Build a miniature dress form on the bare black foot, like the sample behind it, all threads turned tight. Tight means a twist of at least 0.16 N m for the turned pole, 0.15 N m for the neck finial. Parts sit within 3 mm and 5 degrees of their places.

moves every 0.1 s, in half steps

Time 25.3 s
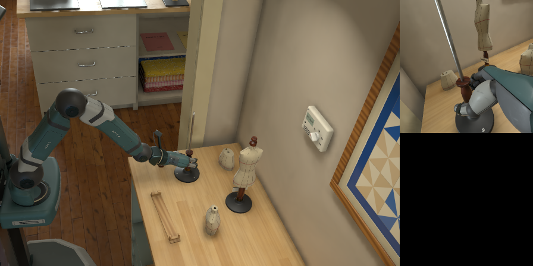C539 R520806581540557572588499452040t515519624i521575625m504574625e416713536

R500516530502496502500
R499508518
R500502506
hold
hold
R483500511500498500500
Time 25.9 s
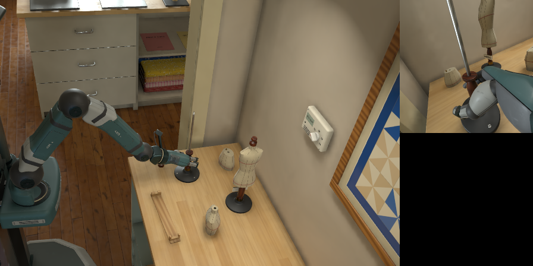C539 R519808585538557573589500454050t515514624i521579625m504580625e418714538

R469500516500496500500
R478498507
R488500493
R489500477498504500500i499494501
R488500463500506498500i499492501
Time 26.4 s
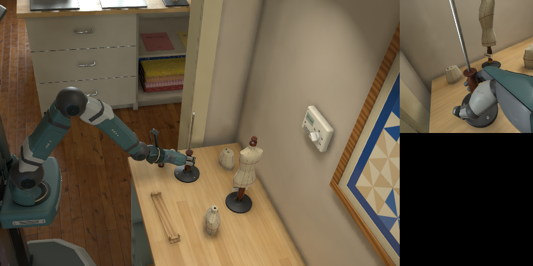C539 R515808585537557573589501454056t515514624i522586625m505583626e416713538

R481500457500506498500i499490501m499497500
R473500452498506500500i499488500
R467500452498506500500i499487500m498487498
R467500456500506500500i499483499m499484497
R491500457500508500500i499480499m500489498
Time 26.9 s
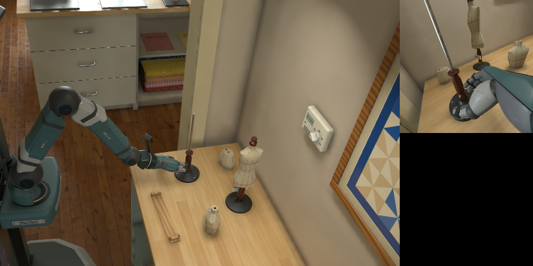C539 R509808575541557571587500450047t515514624i520576625m504576624e412710535

R522500463500508500500i500488498m500499500
R542502495i501503500m500504501
R548500533500496500500i501508501
R538502559500492500500
R520500565500490500500i500504500
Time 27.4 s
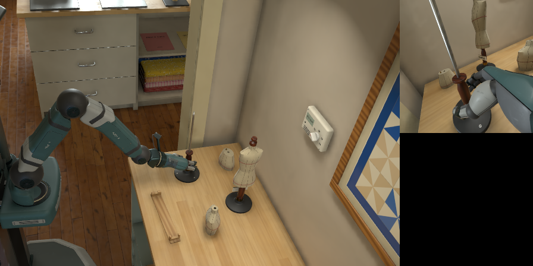C539 R519808581540557572587500452049t515514624i521578626m504579625e417713536

R491498551500490500500
R472498530500492500500
R477498509
R488502493500500500500
R488500475500504500500i500494501
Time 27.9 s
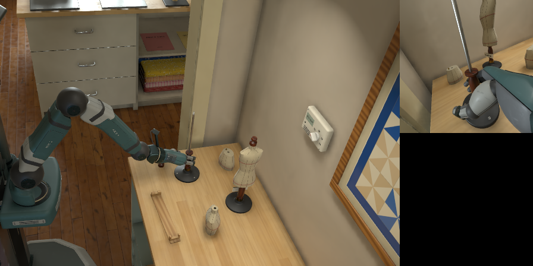C539 R516808586537557573589501455054t515514624i522585625m504580625e416713538

R486500461500506498500i500492501
R481500457500506498500i499490501
R473500454498506500500i499489500m499493499
R467500452498506500500i499488500m499488498
R467500454500506500500i499484499m500484497
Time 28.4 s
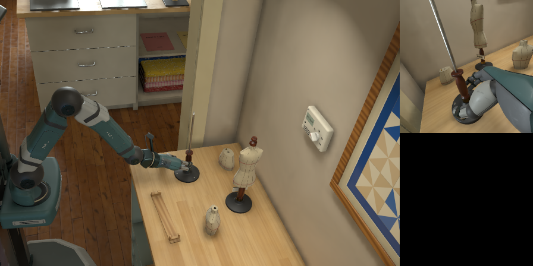C539 R511808577540557571587500451055t515514624i521587626m504581626e413711535

R489500455500508500500i499480499m500488498
R521500461500508500500i500488498m500499500
R542502495i500502500m500504501
R548500533500496500500i500508501
R538502561498492500500
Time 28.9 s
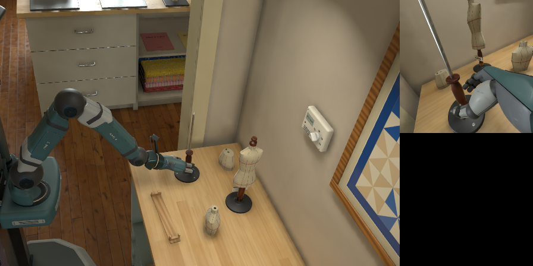C539 R518808577541557571586500450049t515514624i521577625m504579625e416712535

R518500565500490500500
R491498551500490500500
R474498530500492500500
R477498509
R486500493500500500500i501498500
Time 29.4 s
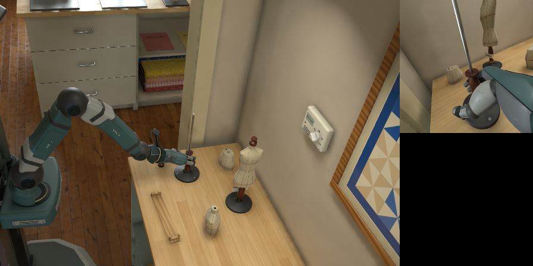C539 R516808586536557573589500455053t515514624i521585625m504579625e416713539

R487500477500504500500i501494500
R486500463500506498500i500491500
R481500455500506498500i499490500
R473500452498506500500i499489500m499494499
R467500450498506500500i499487500m498488498
